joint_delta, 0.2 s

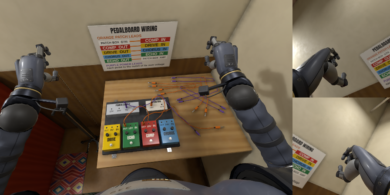R joints -5 41 1 139 -11 -40 49, 521 -285 437, 86 0 -50, 50 0 86, 10, tips 17 29 106, 18 65 108, 7 43 74, -10 41 66, -21 39 59. L joints -5 42 1 139 -10 -41 49, 522 285 437, 86 0 -51, -51 0 -86, 33, tips 16 -14 110, 15 -80 110, 6 -43 74, -10 -40 66, -21 -39 60. Torso joints 866. Base. Head -6 55. Camera 121 -8 746, 57 -6 -82, -11 -99 0

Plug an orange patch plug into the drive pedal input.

R513505483491520488467500t500500500i499500500m500500500r500500500l500499500 L501500499500500500500499t500500500i500500500m500500500r500500499l500500500 B500500500 E500500
